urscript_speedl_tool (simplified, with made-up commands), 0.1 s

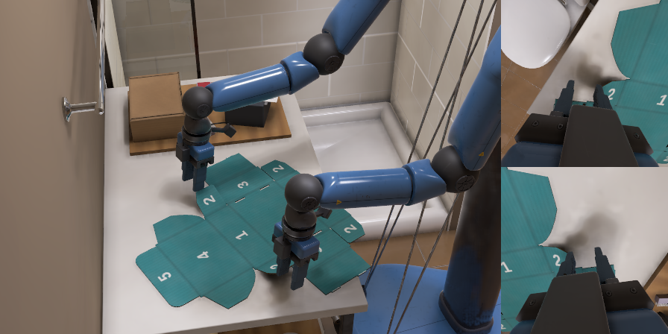R -177 1164 1338, -13 99 -8, -58 -1 81, 39. L 50 1164 1021, -12 99 -9, -58 1 81, 39. Base. Camera 2057, -2 64 77, 100 3 0

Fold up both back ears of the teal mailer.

right: speedl(in_tool([-0.088, 0.024, -0.039, -0.08, 0.04, 0.42]), a=5)
right: rq_move(147)
left: speedl(in_tool([0.070, 0.043, -0.017, -0.05, 0.04, 0.43]), a=5)
left: rq_move(146)
set_base([0.000, 0.000, 0.00])
